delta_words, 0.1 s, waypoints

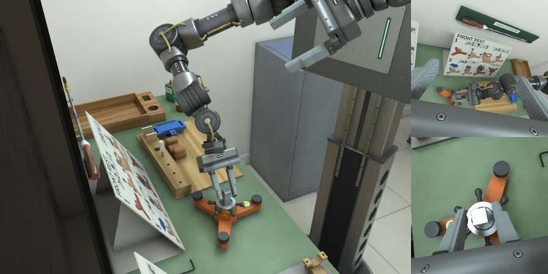R 45 735 805, 23 81 -54, -92 0 -40, 36. L 141 252 679, -82 56 10, -12 -34 93, 110. Base. Camera 843, -1 56 83, 100 2 0

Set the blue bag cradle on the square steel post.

R left 8 up 27 away 18 cw 1 L right 0 B499500500
